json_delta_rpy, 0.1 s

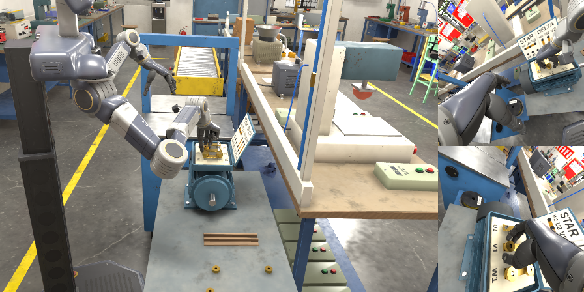R 495 -76 993, -1 -1 -100, 72 69 -2, 30, tips 15 24 125, 24 69 126, 6 69 125, -10 41 59, -22 40 53. L 351 88 1182, 0 0 -100, -100 0 0, 96, tips 15 12 123, 21 -106 124, 4 -106 125, -13 -107 122, -28 -104 102. Base. Camera 10 -1350 1631, 36 83 -42, 93 -37 5

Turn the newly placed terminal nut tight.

{"right": {"position": {"x": -0.1, "y": -0.5, "z": 0.2}, "rotation": {"roll": 0.0, "pitch": 0.1, "yaw": 10.3}, "grip": 0.32}}
